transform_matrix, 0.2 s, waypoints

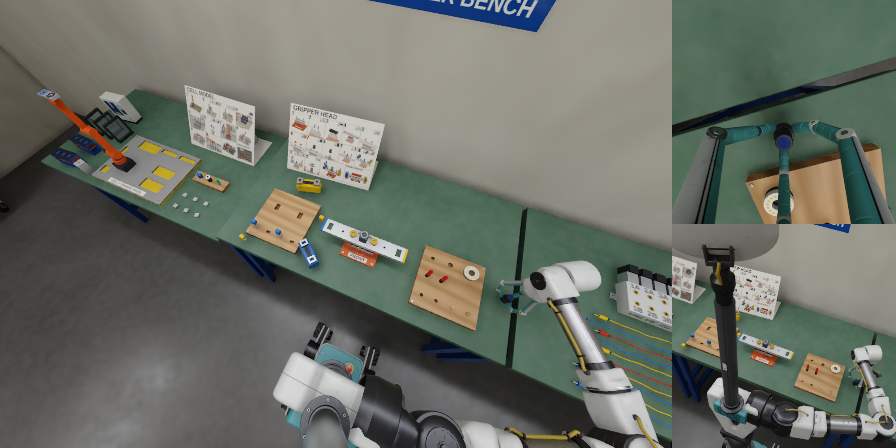R 537 -471 38, 0 1 -100, -69 73 0, 26, tips 0 -19 199, 17 9 199, -17 10 199. Base. Camera 113 15 972, 43 20 -88, 41 -91 -1
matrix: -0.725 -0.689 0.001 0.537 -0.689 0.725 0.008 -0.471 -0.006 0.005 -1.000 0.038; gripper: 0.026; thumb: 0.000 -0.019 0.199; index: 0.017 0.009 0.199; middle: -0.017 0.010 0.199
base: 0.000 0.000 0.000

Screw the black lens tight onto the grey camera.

matrix: -0.622 -0.783 0.003 0.537 -0.783 0.622 0.001 -0.450 -0.003 -0.002 -1.000 0.071; gripper: 0.011; thumb: 0.000 -0.010 0.196; index: 0.003 0.002 0.195; middle: -0.004 0.002 0.195
